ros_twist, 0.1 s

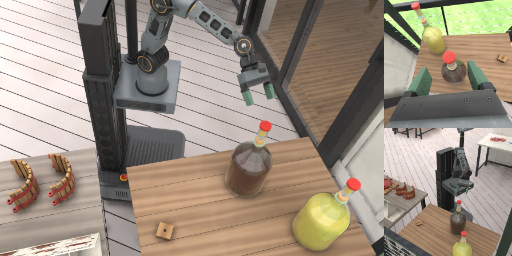R 486 -325 1177, 41 -70 -59, -86 -50 0, 77. Base. Camera 231 -1204 2057, 2 63 -78, 99 7 9

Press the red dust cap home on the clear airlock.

twist: {linear: {x: 0.082, y: -0.134, z: -0.065}, angular: {x: 0.04, y: 0.02, z: -0.02}}
gripper: {position: 0.056}
cmd_vel: {linear: {x: 0.000, y: 0.000}, angular: {z: 0.00}}
